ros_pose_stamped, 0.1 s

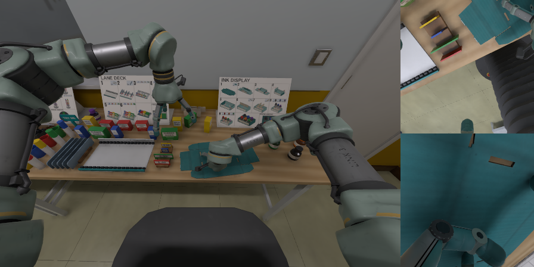R 482 -74 839, 39 -3 -92, 92 -8 39, 110, tips 0 28 102, 66 43 147, -70 41 147. L 506 108 1102, 0 0 -100, 0 -100 0, 142, tips 0 82 147, 71 -41 147, -71 -41 147. Base. Head 0 44. Camera 108 0 1415, 72 0 -70, 0 -100 0
right_pose: {position: {x: 0.4819, y: -0.0735, z: 0.8387}, orientation: {x: 0.722, y: 0.663, z: 0.137, w: 0.146}}
right_gripper: {position: 0.1097}
right_thumb: {thumb_x: 0.0000, thumb_y: 0.0283, thumb_z: 0.1018}
right_index: {index_x: 0.0662, index_y: 0.0430, index_z: 0.1475}
right_middle: {middle_x: -0.0702, middle_y: 0.0413, middle_z: 0.1468}
left_pose: {position: {x: 0.5060, y: 0.1080, z: 1.1018}, orientation: {x: -1.000, y: -0.001, z: 0.001, w: 0.000}}
left_gripper: {position: 0.1421}
left_thumb: {thumb_x: 0.0000, thumb_y: 0.0820, thumb_z: 0.1466}
left_index: {index_x: 0.0711, index_y: -0.0411, index_z: 0.1465}
left_middle: {middle_x: -0.0711, middle_y: -0.0410, middle_z: 0.1465}
base: {forward: 0.0000, left: 0.0000, turn_left: 0.000}
head: {pan: 0.003, tilt: 0.765}

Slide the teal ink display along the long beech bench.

right_pose: {position: {x: 0.4818, y: -0.0758, z: 0.8608}, orientation: {x: 0.722, y: 0.665, z: 0.132, w: 0.139}}
right_gripper: {position: 0.1007}
right_thumb: {thumb_x: 0.0000, thumb_y: 0.0282, thumb_z: 0.1008}
right_index: {index_x: 0.0640, index_y: 0.0390, index_z: 0.1489}
right_middle: {middle_x: -0.0620, middle_y: 0.0344, middle_z: 0.1503}
left_pose: {position: {x: 0.5064, y: 0.1083, z: 1.1018}, orientation: {x: -1.000, y: -0.001, z: 0.000, w: 0.001}}
